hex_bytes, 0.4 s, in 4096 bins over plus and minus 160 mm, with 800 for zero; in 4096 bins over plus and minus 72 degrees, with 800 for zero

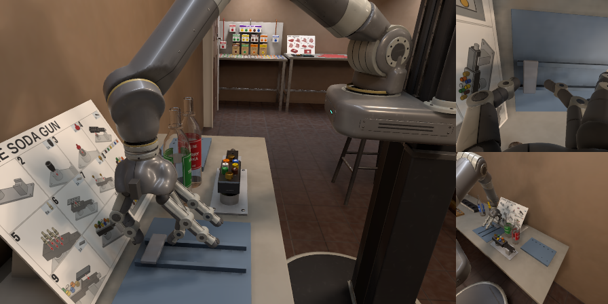R -140 394 504, 5 100 0, 100 -5 -6, 48, tips 0 -36 176, 30 125 157, 0 35 178, -30 122 160. Base. Camera 451, 1 39 92, 100 -2 0

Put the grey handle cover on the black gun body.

7EF7F781A800800800AFD800800800800800800800800800800800800800800800
